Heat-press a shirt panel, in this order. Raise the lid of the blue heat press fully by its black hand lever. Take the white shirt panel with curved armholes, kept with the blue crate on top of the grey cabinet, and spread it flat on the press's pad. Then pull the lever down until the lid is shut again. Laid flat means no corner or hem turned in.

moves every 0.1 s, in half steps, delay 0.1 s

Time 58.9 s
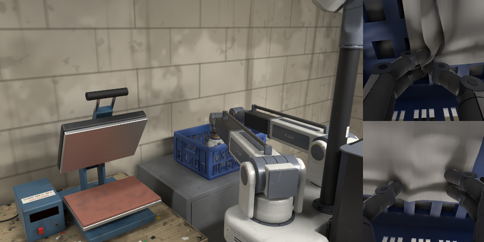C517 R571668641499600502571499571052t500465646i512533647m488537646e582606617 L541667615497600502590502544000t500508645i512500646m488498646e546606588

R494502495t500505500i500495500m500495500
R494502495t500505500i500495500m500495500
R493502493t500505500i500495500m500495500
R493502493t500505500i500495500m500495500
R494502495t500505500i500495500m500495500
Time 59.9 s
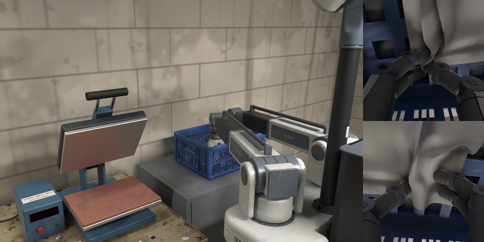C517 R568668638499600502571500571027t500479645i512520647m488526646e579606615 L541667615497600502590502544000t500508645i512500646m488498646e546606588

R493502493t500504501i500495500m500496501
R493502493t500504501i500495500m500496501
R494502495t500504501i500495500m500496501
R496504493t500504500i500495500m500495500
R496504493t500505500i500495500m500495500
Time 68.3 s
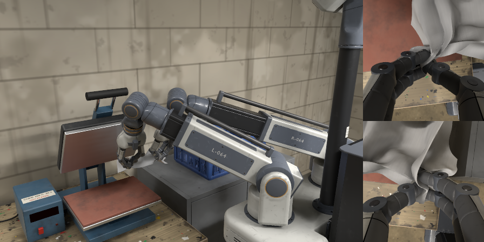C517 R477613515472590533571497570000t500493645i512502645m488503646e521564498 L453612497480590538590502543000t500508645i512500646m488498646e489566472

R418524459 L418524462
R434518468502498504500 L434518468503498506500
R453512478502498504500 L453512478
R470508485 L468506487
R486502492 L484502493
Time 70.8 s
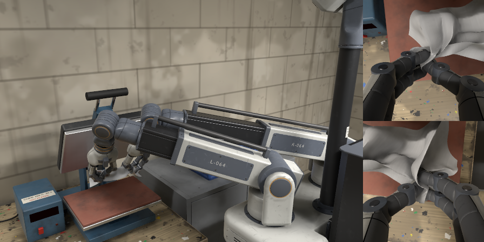C517 R457621508467587537571497571000t500493645i512502645m488503646e501573489 L432620490475586544590503544000t500508645i512500646m488498646e471574463

R487536534504498507500 L483536536513502507500
R484538532503498506500 L483538533512502505500
R489542523497498503500 L488542522503502500500
R498544511490498499500 L497544509496502493500
R507540498486498495500 L508540491490502488500
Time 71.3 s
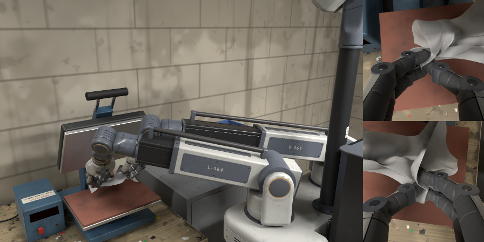C517 R453631516463585538570498571000t500493645i512502645m488503646e500582495 L427630498473582551590503543000t500508645i512500646m488498646e468585465

R511532488483498492500 L515534481484502482500
R514526485481498491500 L518528478481502482500
R514524485480498489500 L518524481480502481500
R512524490480498489500 L515524484480502481500
R510524490481500491500 L509522487481502482500
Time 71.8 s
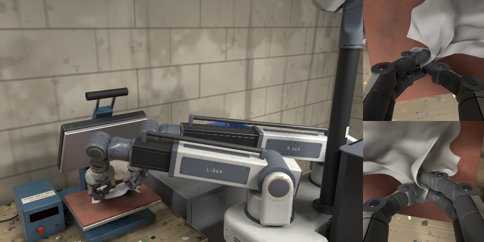C517 R455640513469592524569505572000t500493645i512502645m488503646e499587500 L430639494486591540591496542000t500508645i512500646m488498646e464588468

R507524496481500491500 L507522490482502484500
R504522498483500492500 L505522494484502485500
R503520503486498495500 L504520501488502486500
R501516501488498495500 L503516503493502490500
R501508501 L501508501496500496500
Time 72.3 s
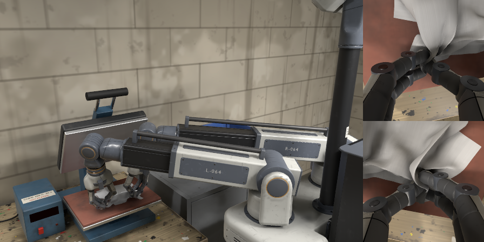C517 R456647512476597509569511572000t500493645i512502646m488503646e496590506 L432646492500597526590489541000t500507645i512500646m488498646e456590473

hold
hold
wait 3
Rt500525484i500482489m500481489 Lt500474484i500520487m500519489
Rt500508494i500498496m500497496 Lt500491493i500503495m500502496
Rt500488500i500517500m500516500 Lt500512500i500482500m500483501
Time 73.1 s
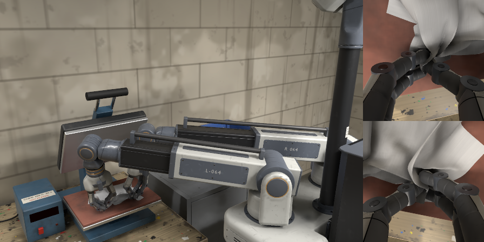C517 R456648512477597506569512572000t500493644i512502646m488503646e495591507 L432648492502597524590488541000t500508645i512500646m488498646e455591474

Rt500480501i500524501m500522501 Lt500520501i500475500m500477501
Rt500477502i500525502m500524502 Lt500523502i500473501m500475502
Rt500486502i500515502m500516502 Lt500514502i500484501m500480502
Rt500495501i500505501m500512502 Lt500504500i500494500m500484501
Rm500510501 Lm500486501
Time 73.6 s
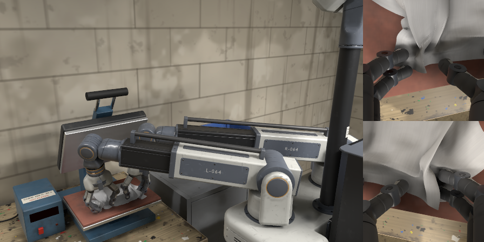C517 R456648511477597506569512572036t500472645i512527647m488523645e495591507 L432647492502597524590488541036t500528646i512473646m488477645e455591474

Rt500501500m500509502 Li500501500m500488502
Lt500499500
Rm500507502 Lm500491503
Rm500507502
L500502500m500492503
hold
Lm500493503
R503502503m500507503
R504502504 L499504499m500493503
R506504505m500506503 L497504497m500493503
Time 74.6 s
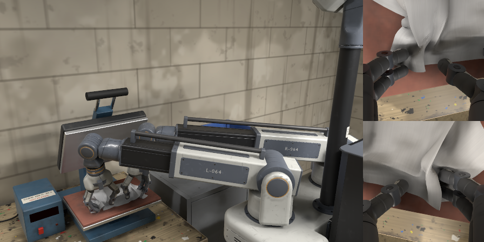C517 R456647511477597506569512572037t500472646i512527647m488527646e495590507 L432647492502597524590488542036t500527645i512474646m488473646e455591474

R507504507 L493504496
R510504507 L491504495
R513504509m500508502 L488504492
R515504511 L488504489m500490503
R516504512m500509502 L487504488m500489503
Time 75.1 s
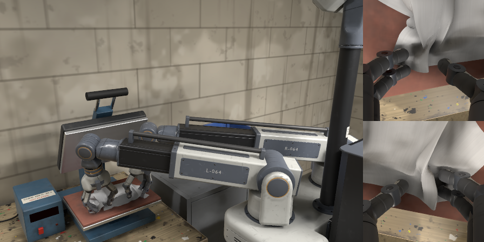C517 R458647512477597506569512572036t500472646i512527647m488525647e497590508 L430647491502597524590488541035t500527645i512474646m488476646e454591473

R516504512 L487504491
R516504512 L487504491m500488502
R516504512m500509502 L485504489
R516504512 L487504491m500488502
R515504511m500510502 L488504492m500488502
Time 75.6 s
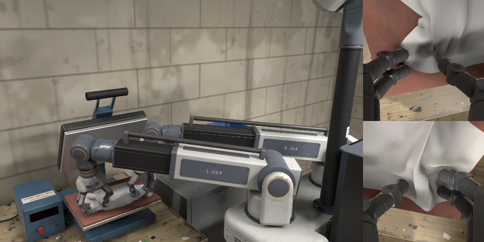C517 R462647515477597506569512572036t500472646i512527647m488525647e500590510 L427647488502597524590488541035t500527645i512474646m488475647e450591471

R509504508 L493504493
R506504505
hold
hold
hold
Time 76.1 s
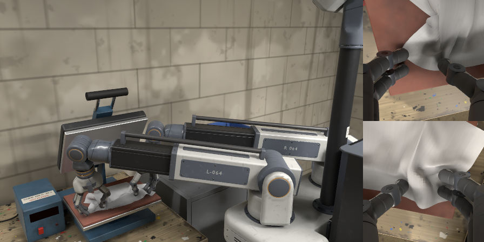C517 R463647517477597506569512572036t500472646i512527647m488526647e502590512 L425647487502597524590488541036t500527645i512474646m488474647e448591470

L500492500
L500486500501500499500
L502480507504500498500m500495500
Rm500509501 L506478514507502498500m500506498
L511484524507502498500m500509498
L512494531507500498500m500508499
